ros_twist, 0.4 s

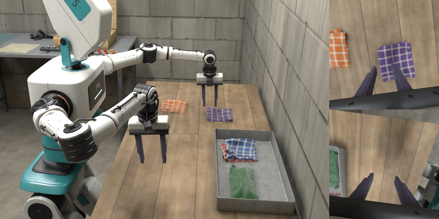R 384 -178 162, 7 14 -99, -100 -2 -7, 66. L 567 549 69, 5 10 -99, 100 3 5, 47. Base. Camera 571 -1337 876, -12 91 -41, 99 13 0

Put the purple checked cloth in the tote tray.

right_twist: {linear: {x: 0.000, y: 0.000, z: 0.000}, angular: {x: 0.00, y: 0.00, z: 0.00}}
right_gripper: {position: 0.066}
left_twist: {linear: {x: -0.003, y: 0.019, z: -0.022}, angular: {x: 0.00, y: 0.00, z: 0.00}}
left_gripper: {position: 0.047}
cmd_vel: {linear: {x: 0.000, y: 0.000}, angular: {z: 0.000}}
